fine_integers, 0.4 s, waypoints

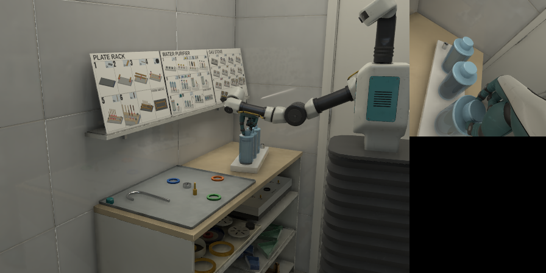R 572 -362 205, -1 0 -100, -42 -91 1, 21, tips 16 22 124, 16 71 126, 6 45 63, -10 43 56, -22 42 51. Base. Camera 85 1544 654, 34 -91 -24, -94 -35 0
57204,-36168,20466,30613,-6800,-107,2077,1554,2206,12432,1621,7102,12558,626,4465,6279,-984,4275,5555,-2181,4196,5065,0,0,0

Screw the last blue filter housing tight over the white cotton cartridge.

57224,-36159,20438,29578,-10450,-173,1931,1543,2136,12433,1615,7246,12558,626,4467,6271,-999,4254,5563,-2146,4196,5069,-3,5,-4
